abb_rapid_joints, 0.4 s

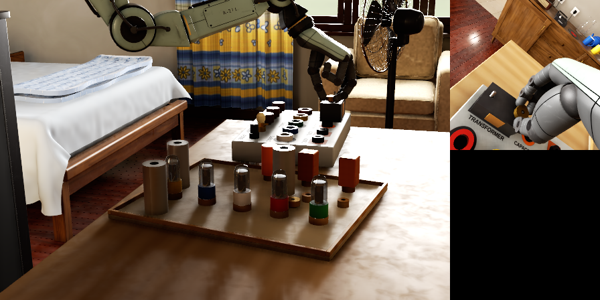R joints -29 26 80 -16 -73 26, 680 295 112, 0 0 -100, 100 6 0, 15, tips 19 39 148, 31 74 149, 7 72 148, -14 51 67. Torso joints 737. Camera 911 -1252 433, -29 91 -28, 95 30 -2
MoveAbsJ [-29.2,25.8,80.4,-15.8,-72.8,26.0], vmax, fine, tool0;
g_MoveTo 15.1;
Set_thumb [19.3,38.9,147.7];
Set_index [30.9,74.2,149.3];
Set_middle [7.4,72.1,148.4];
Set_ring [-14.0,51.3,67.4];
Set_torso [737.4];

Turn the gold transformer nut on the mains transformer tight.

MoveAbsJ [-34.9,32.2,69.5,-33.1,-84.4,61.5], vmax, fine, tool0;
g_MoveTo 0.3;
Set_thumb [20.4,55.0,142.7];
Set_index [29.0,65.1,146.4];
Set_middle [7.2,65.8,145.5];
Set_ring [-14.2,51.4,67.2];
